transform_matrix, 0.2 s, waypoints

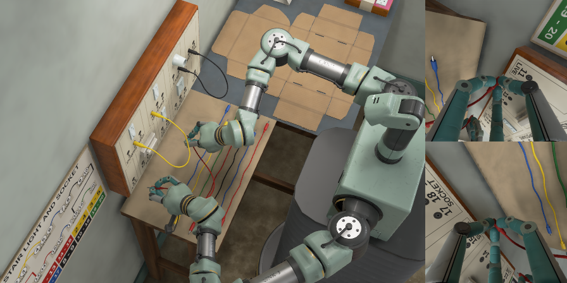R 571 11 150, 69 -3 -72, -34 87 -37, 7, tips 0 -12 146, 11 3 143, -10 3 144. L 589 213 163, 81 -24 -53, 50 74 44, 7, tips 0 13 147, 10 -3 144, -10 -4 144. Base. Camera 155 766 1660, 20 -45 -87, -91 -41 0
right matrix: -0.636 -0.338 0.694 0.571 -0.497 0.867 -0.033 0.011 -0.591 -0.366 -0.719 0.150; gripper: 0.007; thumb: 0.000 -0.012 0.146; index: 0.011 0.003 0.143; middle: -0.010 0.003 0.144
left matrix: -0.288 0.505 0.814 0.589 0.627 0.742 -0.238 0.213 -0.724 0.442 -0.530 0.163; gripper: 0.007; thumb: 0.000 0.013 0.147; index: 0.010 -0.003 0.144; middle: -0.010 -0.004 0.144
base: 0.000 0.000 0.000

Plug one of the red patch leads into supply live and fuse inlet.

right matrix: -0.502 -0.425 0.753 0.571 -0.513 0.847 0.137 0.043 -0.696 -0.318 -0.644 0.162; gripper: 0.000; index: 0.001 0.002 0.139; middle: 0.000 0.002 0.139
left matrix: -0.219 0.551 0.805 0.584 0.597 0.728 -0.336 0.217 -0.772 0.407 -0.489 0.179; gripper: 0.000; index: 0.001 -0.003 0.139; middle: -0.001 -0.003 0.140
